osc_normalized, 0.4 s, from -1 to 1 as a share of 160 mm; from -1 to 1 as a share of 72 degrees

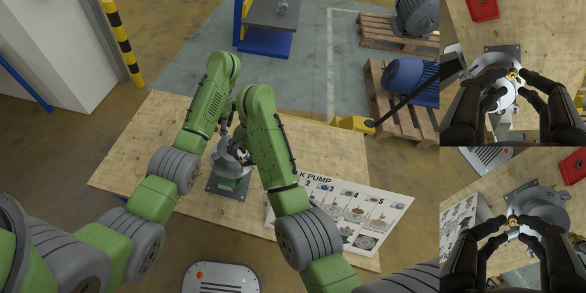R 474 -43 1053, 0 0 -100, 59 81 0, 18, tips 18 -17 146, 18 17 146, -18 17 147, -18 -17 147. L 600 44 1052, 0 0 -100, 96 -26 0, 18, tips 19 17 146, 18 -17 147, -18 -17 147, -18 17 147. Base. Head 6 56. Camera 105 7 1653, 56 5 -83, 10 -100 0

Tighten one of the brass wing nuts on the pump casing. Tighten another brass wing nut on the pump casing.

[0.002, 0.000, -0.001, 0.001, 0.001, 0.718, 0.72, 0.000, 0.000, 0.000, 0.000, 0.000, 0.000, 0.000, 0.000, 0.000, 0.000, 0.000, 0.000, 0.000, -0.003, -0.001, 0.006, 0.004, 0.719, 0.72, 0.000, 0.000, 0.000, 0.000, 0.000, 0.000, 0.000, 0.000, 0.000, 0.000, 0.000, 0.000, 0.000, 0.000, 0.000, 0.000, 0.000]
